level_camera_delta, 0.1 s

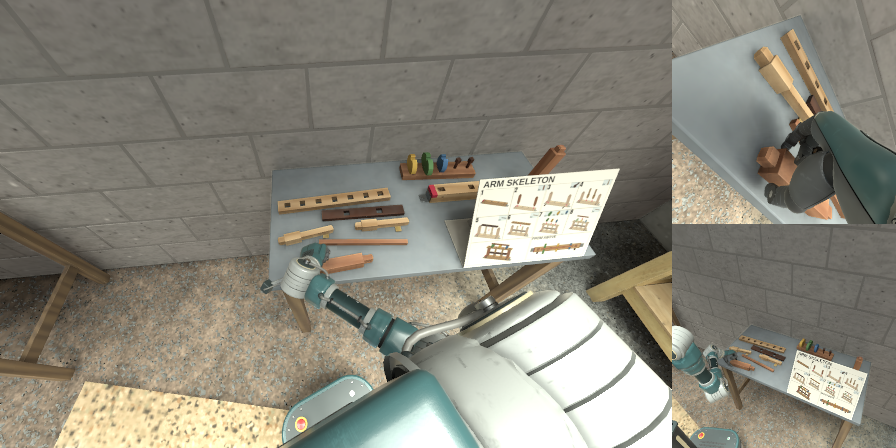R -50 761 354, 34 94 7, -21 0 98, 28, tips 15 17 125, 15 77 126, 6 44 74, -10 40 66, -21 39 60. Base. Head -27 56. Camera 788, 0 83 56, 100 0 0

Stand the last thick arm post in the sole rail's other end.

R500500500500500500494t500504500i500493500m500500500l500500500
